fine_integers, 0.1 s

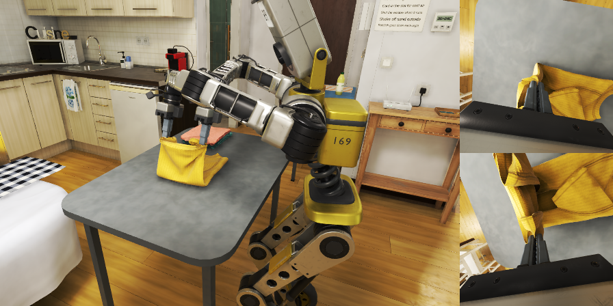R 371 -30 171, 15 21 -96, -17 -96 -24, 3. L 524 -55 169, 14 22 -97, -16 -96 -24, 3. Base. Camera 85 857 545, 19 -89 -41, -98 -22 2
37144,-3023,17076,-28926,2694,-1967,342,52393,-5460,16936,-28924,2631,-1816,251,0,0,0

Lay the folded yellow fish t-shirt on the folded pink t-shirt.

37123,-2710,17077,-28932,2572,-1949,481,52518,-4976,16936,-28930,2501,-1810,486,0,2,-120
